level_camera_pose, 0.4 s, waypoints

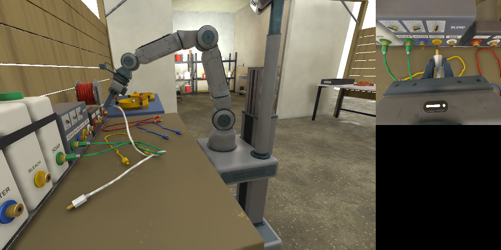R -379 149 775, -56 81 -14, -30 -5 95, 21. Base. Camera 350, -1 32 95, 100 3 0
R405537444444581486470495595021 B500500500

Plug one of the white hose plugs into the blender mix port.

R398555457443582491476494597000
